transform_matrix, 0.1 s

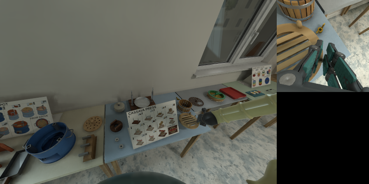R 548 -608 109, 48 -37 -80, -62 -79 0, 12. Base. Camera 137 -14 779, 79 -11 -60, -14 -99 0
matrix: 0.626 -0.616 0.477 0.548 -0.492 -0.787 -0.372 -0.608 0.605 -0.002 -0.796 0.109; gripper: 0.012
base: 0.000 0.000 0.000

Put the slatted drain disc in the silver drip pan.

matrix: 0.625 -0.616 0.479 0.553 -0.493 -0.787 -0.371 -0.606 0.606 -0.005 -0.796 0.118; gripper: 0.000
